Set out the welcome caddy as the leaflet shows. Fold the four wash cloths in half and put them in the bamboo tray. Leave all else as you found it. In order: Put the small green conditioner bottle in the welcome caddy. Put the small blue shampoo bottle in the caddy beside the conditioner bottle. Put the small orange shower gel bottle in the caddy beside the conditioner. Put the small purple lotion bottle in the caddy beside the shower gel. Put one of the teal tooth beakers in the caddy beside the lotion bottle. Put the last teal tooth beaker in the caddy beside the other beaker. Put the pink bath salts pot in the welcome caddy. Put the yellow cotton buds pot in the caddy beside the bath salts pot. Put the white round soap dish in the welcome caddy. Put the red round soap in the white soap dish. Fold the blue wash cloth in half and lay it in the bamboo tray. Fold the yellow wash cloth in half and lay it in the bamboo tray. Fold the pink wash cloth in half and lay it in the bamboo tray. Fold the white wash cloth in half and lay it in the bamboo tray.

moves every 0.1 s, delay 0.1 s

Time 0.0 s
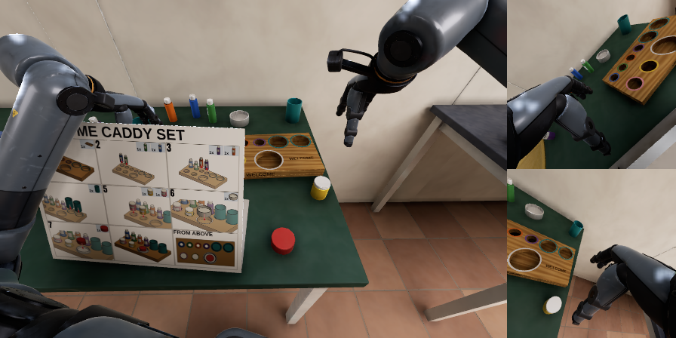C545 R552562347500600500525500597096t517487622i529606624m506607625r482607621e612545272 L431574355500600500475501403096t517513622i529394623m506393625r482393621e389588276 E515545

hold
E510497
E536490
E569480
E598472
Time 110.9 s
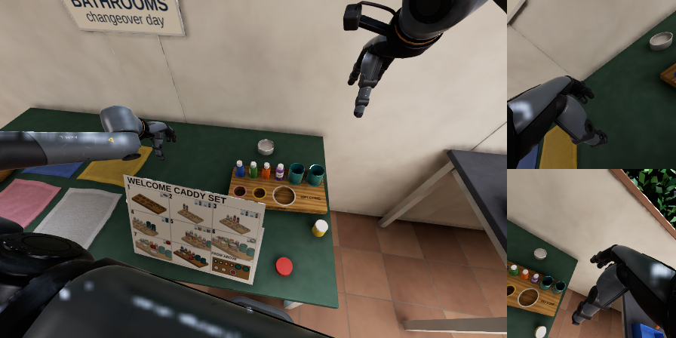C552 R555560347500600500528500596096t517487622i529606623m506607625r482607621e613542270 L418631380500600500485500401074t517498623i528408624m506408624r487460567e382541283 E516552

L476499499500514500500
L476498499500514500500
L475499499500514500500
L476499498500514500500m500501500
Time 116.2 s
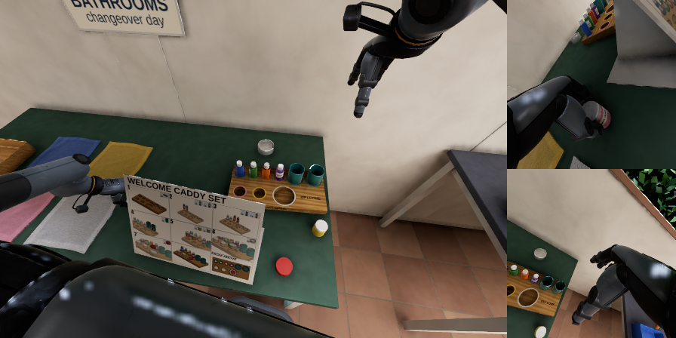C552 R555560347500600500528500596096t517487622i529606623m506607625r482607621e613542270 L384673349500600500420500440038t517482623i526427625m506428624r487460566e380567274 E516552

Li500504499r500500497
L500500500t500490499i499507499m500505499r500500497
Lm500506499r500500497
Lt501490499r500500497
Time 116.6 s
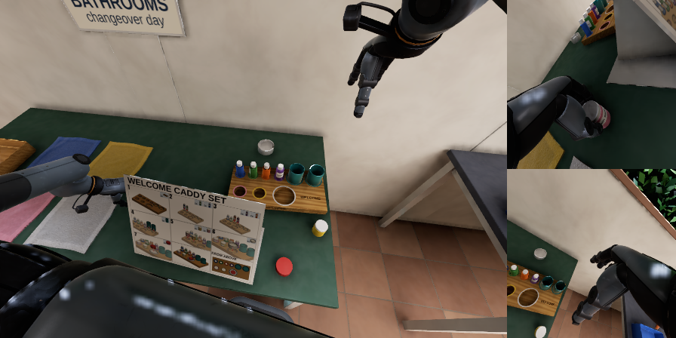C552 R555560347500600500528500596096t517487622i529606623m506607625r482607621e613542270 L384673349500600500420500440037t516481624i526428625m506429624r487460562e380567274 E516552

Rr500499500 Lm500505499r500500497
Rr502480501
Rr504449488 Lt502489498r500499498
Rr505438458
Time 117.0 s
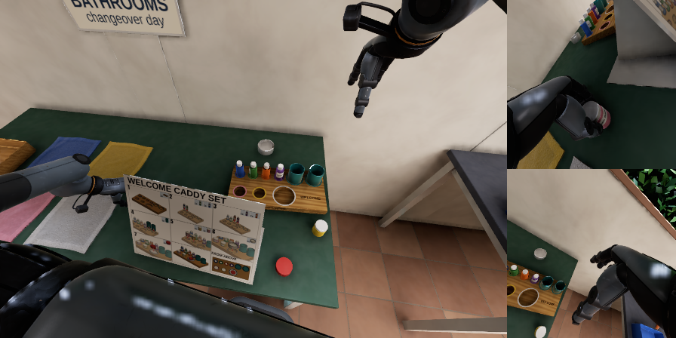C552 R555560347500600500528500596096t517487622i529606623m506607625r483593622e613542270 L384673349500600500420500440037t516482624i526428625m506429624r487460559e380567274 E516552

Rr503459448
Rr500486461 Lr500499499
hold
Rr500500495
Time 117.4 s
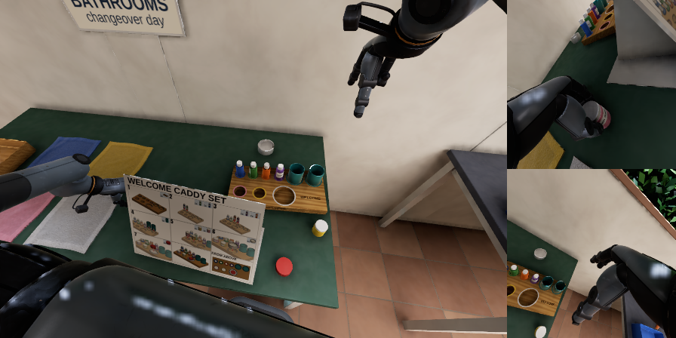C552 R555560347500600500528500596096t517487622i529606623m506607625r487540568e613542270 L384673349500600500420500440037t517482623i526428625m506429624r487458557e380567274 E516552

hold
R499501500500500501500
R495503499500500504500
R489506498499501508500e501503499
R483510497499502512500e501503499
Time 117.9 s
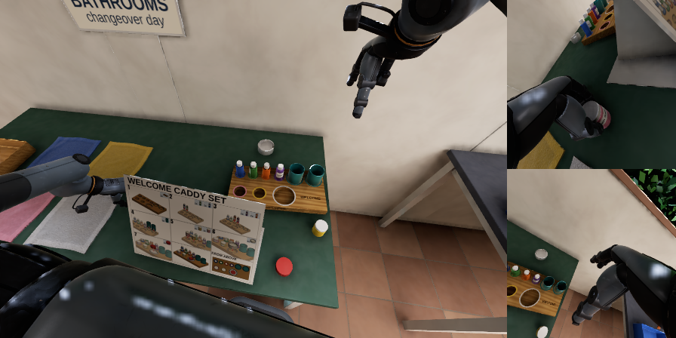C552 R554560347498600500528501596096t517487622i529606623m506607625r487540567e614543270 L384673349500600500420500440037t517482623i526428625m506429624r487458557e380567274 E516552

R478512495498503516500e503503496
R473514493497504521500e503506496
R468514491495507526500e504509495
R464513488492509530500e504508493 Lt501488499r500499499
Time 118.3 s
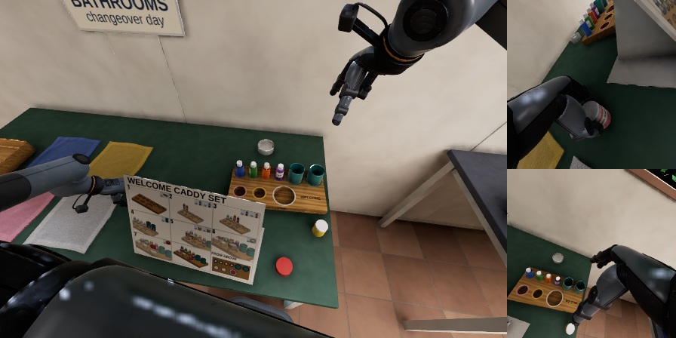C552 R544565345475597497531511594096t517487622i529606623m506607625r487540567e615545269 L384672349500600500420500440037t517482623i526428625m506429624r487458557e380567274 E516552

R461511485489511534500e505508492
R460506484485514538500e506509491 Lt501488498
R461501484480518541500e507509490
R465497485475522543500e506510490
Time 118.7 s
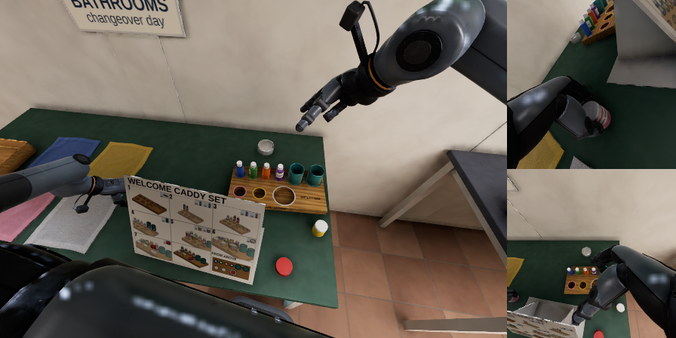C552 R526569339431572492534542585096t517487622i529606623m506607625r487540567e617549266 L384673349500600500420500440037t517481624i526428625m506429624r486457556e380567274 E516552

R469492488469525546500e506512489
R477488495464528547500e506511488
R486489502458530547500e507511486
R496491508454532547500e506511486
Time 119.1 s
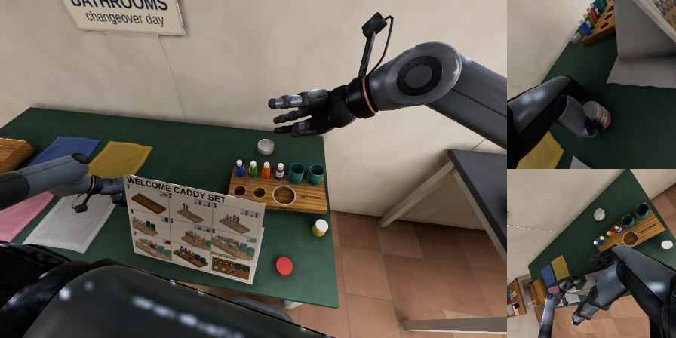C552 R511563334401513506514588545096t517487622i529606623m506607625r487540567e619552261 L383672349500600500420500440036t517481624i526428625m506429624r486457556e380566274 E516552

R506497515450534547500e506512485
R516506521447535547500e507511483
R525517524444536546500
R532530524443536544500
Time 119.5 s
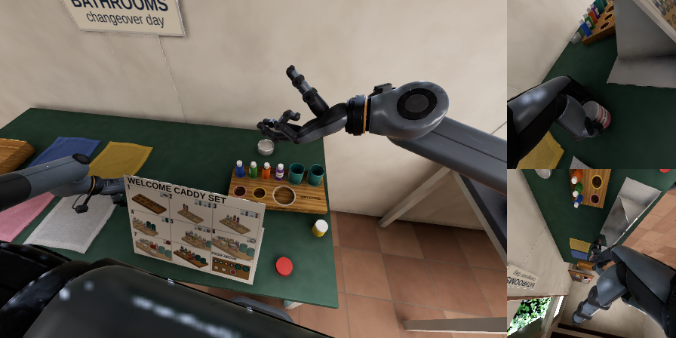C552 R514561342425473561454587482096t517487622i529606623m506607625r487540567e622556255 L384672349500600500420500440036t517481624i526428625m506429624r486457556e380567274 E516552

R536541521444537543500
R538552515445538541500
R540560506447538539500
R539566497450538536500
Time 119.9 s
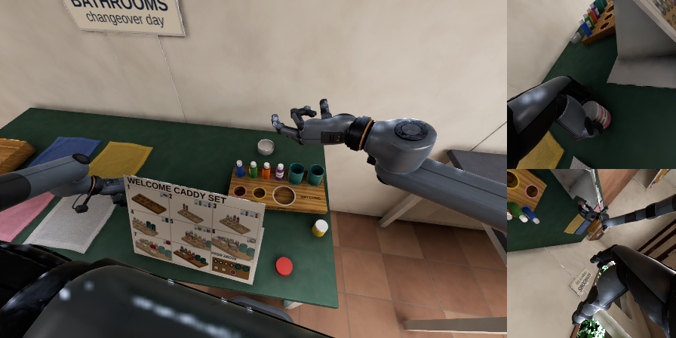C552 R531579352480513597404516478096t517487622i529606623m506607625r487540567e624560249 L384672349500600500420500440036t517481624i526428625m506429624r486457556e380566274 E516552

R537568488453538533500
R533567481456537529500e503504487
R529562474461536524500e503501488
R525557470465534520500e502501490
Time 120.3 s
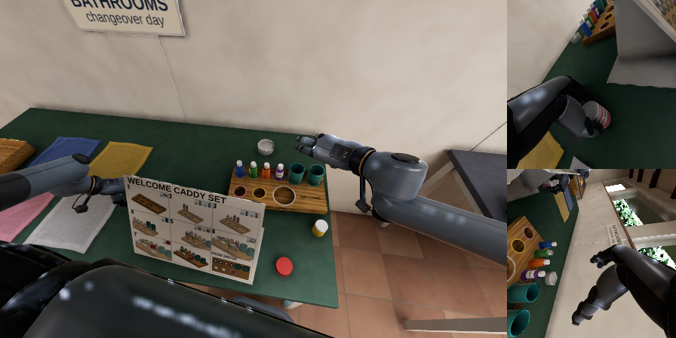C552 R549613346508579561417471547096t517487622i529606623m506607625r487540567e625563241 L383672349500600500420500440036t517481624i526428625m506429624r486457556e380566274 E516552

R521551468469531517500e502502490
R518544468473528513500e502500492
R514535470478524510500
R511527475482519507500
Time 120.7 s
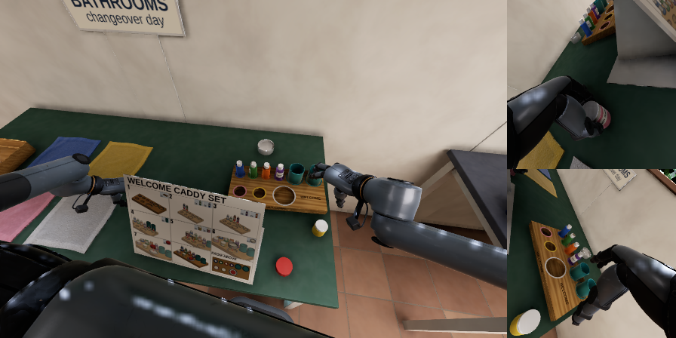C552 R557633332506597523449483584096t517487622i529606623m506607625r487540567e626564238 L384672349500600500420500440036t517481624i526428625m506429624r486457556e380567274 E516552

R507520480487514505500
R504512487491509503500
R502506493
R501501498499501500500
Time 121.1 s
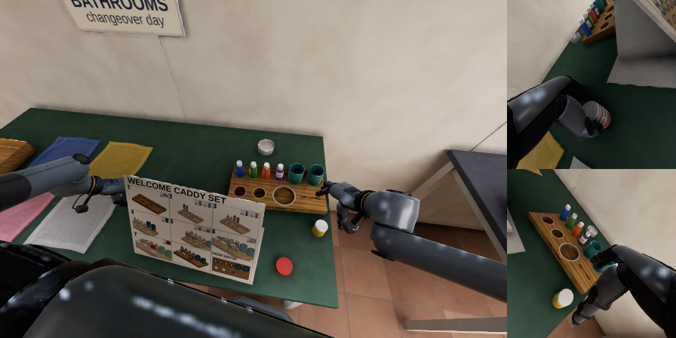C552 R560642322500600501471499596096t517487622i529606623m506607625r487540567e626565236 L384673349500600500420500440036t517481624i526428625m506429624r486457556e380567274 E516552

R500500500
hold
hold
L500495500t500488498m500505498
L500490500
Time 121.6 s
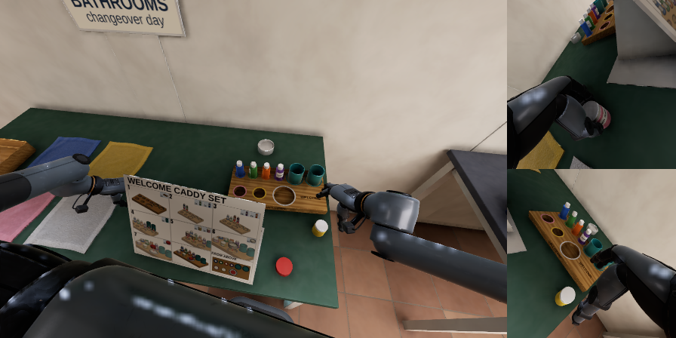C552 R560643322500600500471500596096t517487622i529606623m506607625r487540567e626565236 L384673349500600500420500440036t517481624i526428625m506429624r486457556e380567274 E516552

L500485500
L500482500t500492499i500505499m500504499
L500478500
L501476501500501500500t501490499i500506499m500505499
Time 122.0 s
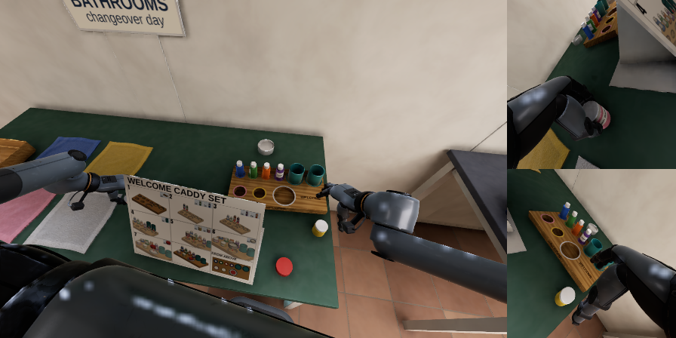C552 R560643322500600500471500596096t517487622i529606623m506607625r487540567e626565236 L383666349500600500420500440037t516482624i526428625m506429624r486457556e378559273 E516552

L503477505500502500500t501488499
L507479509500504500500t501488498
L513484518500509500500i500506499
L517489526500513500500m500506498
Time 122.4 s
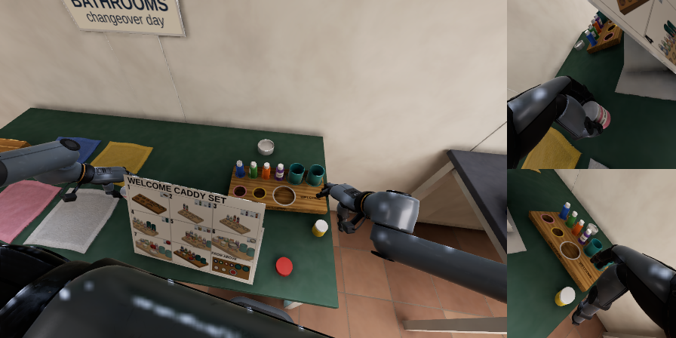C552 R560643322500600500471500596096t517487622i529606623m506607625r487540567e626565236 L385657351500600500418500443037t516481624i526428625m506429625r486457556e378554273 E516552

L520493530500514500500t502488498
L520494531500514500500
L521494530500514500500
L521494529500514500500
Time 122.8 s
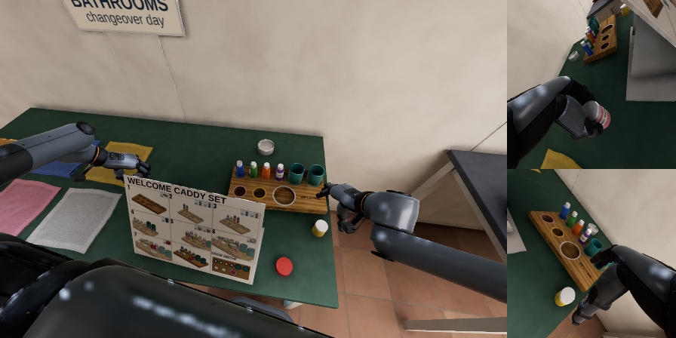C552 R560643322500600500471500596096t517487622i529606623m506607625r487540567e626565236 L393654363500600500408500460036t517481624i526428625m506429624r486457556e381563280 E516552

L521494530501514500500
L521494529501514500500
L524495522500513500500
L529496514500511500500
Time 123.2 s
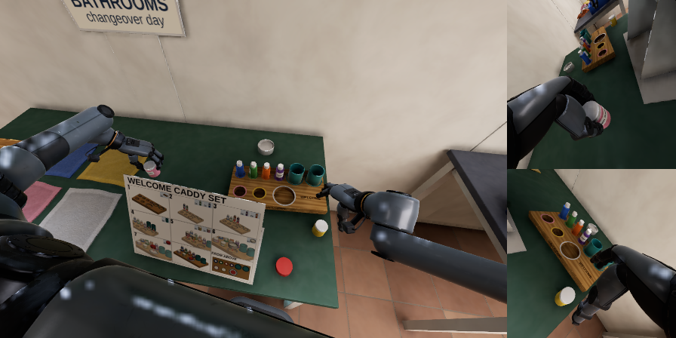C552 R560643322500600500471500596096t517487622i529606623m506607625r487540567e626565236 L402651375500600500402500480036t517481624i526428625m506429624r486457556e390572293 E516552

L533497504500508500500
L536498496500505500500
L537499492501504500500
L538499491501504500500e496498498
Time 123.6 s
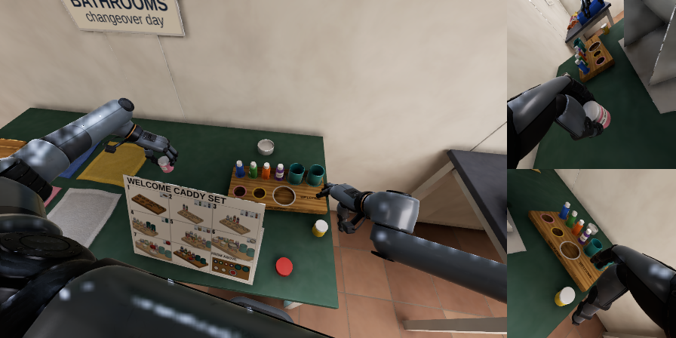C552 R560643322500600500471500596096t517487622i529606623m506607625r487540567e626565236 L418650378500600500400500494036t517481624i526428625m506429624r486457556e393574296 E516552

L539500491500505500500e498496499
L539500492500505500500
L538500492500504500500
L538499492500504499500
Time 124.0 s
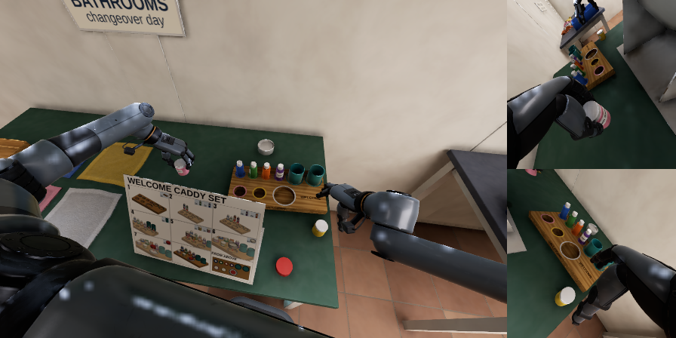C552 R560643322500600500471500596096t517487622i529606623m506607625r487540567e626565236 L432650375499600500400499500036t517481624i526428625m506429624r486457556e393573296 E516552

L539499491500505499500
L539499491500505499500
L536499492500504500500
L532499493500504500500
